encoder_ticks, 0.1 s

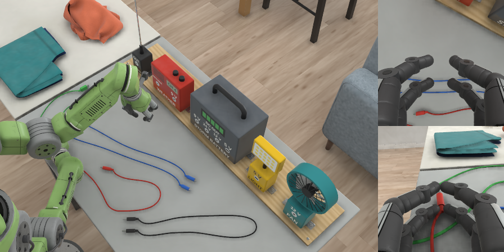R joints -50 -13 57 25 103 -40 -4, 339 331 28, 6 96 -27, 100 -7 -1, 0, tips 18 -8 145, 18 7 145, -18 10 146, -18 -10 146. L joints -15 28 18 78 112 145 -112, 621 93 155, 24 11 -96, 43 -90 0, 20, tips 18 18 147, 18 -18 146, -18 -18 146, -18 18 146. Torso joints 677. Base. Camera 182 -676 1331, 36 44 -82, 77 -64 0
1479,1898,2696,2332,3223,1591,2000,0,18,-8,145,18,7,145,-18,10,146,-18,-10,146,1872,2361,2248,2939,3318,3697,774,20,18,18,147,18,-18,146,-18,-18,146,-18,18,146,677,0,0,2048

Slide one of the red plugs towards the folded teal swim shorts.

1478,1899,2695,2331,3223,1591,2000,18,18,-17,147,18,17,147,-18,19,146,-18,-20,146,1872,2361,2248,2939,3318,3697,774,20,18,18,146,18,-18,146,-18,-18,146,-18,18,146,677,0,0,2048
